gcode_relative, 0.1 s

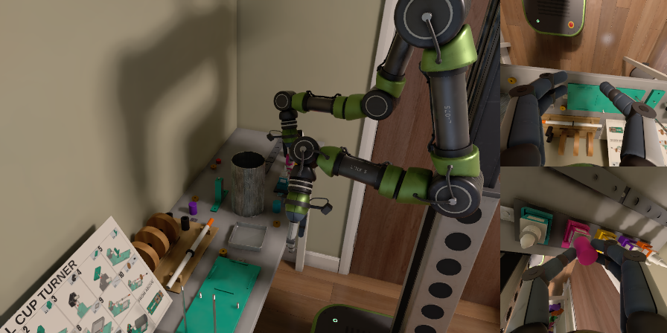R 431 -314 899, 0 -27 -96, 41 -88 24, 20, tips 0 -18 145, 12 19 147, -12 21 146. L 293 250 993, 0 0 -100, 0 100 0, 47, tips 0 33 145, 12 -31 147, -12 -31 147. Base. Camera 157 1104 1751, 25 -81 -53, -95 -30 2

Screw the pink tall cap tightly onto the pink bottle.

T1 G91 G1 X0.8 Y0.0 Z0.3 A-0.2 B0.1 C-9.3 S5.1
T2 G91 G1 X0.0 Y0.0 Z0.0 A0.0 B0.0 C0.0 S47.4
